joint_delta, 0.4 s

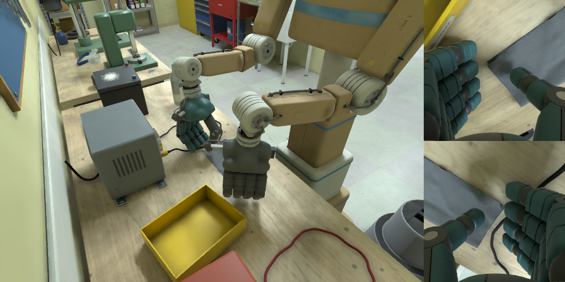R joints 27 -5 74 10 -99 73, 526 -88 948, -3 22 -98, 47 -86 -21, 27, tips 0 -28 180, 43 25 183, 14 25 183, -14 25 183, -43 25 183. L joints 23 -3 79 4 -100 63, 520 143 942, 1 -10 -99, -58 -81 8, 45, tips 0 37 181, 43 -34 184, 14 -34 184, -14 -34 184, -43 -34 184. Torso joints 747. Camera 823 552 1514, -36 -69 -63, -87 50 -6

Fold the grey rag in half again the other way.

R516522500523486503503t500498500i500501500m500501500r500501500l500501500 L511521505521485501505t500503500i500497500m500497500r500497500l500497500
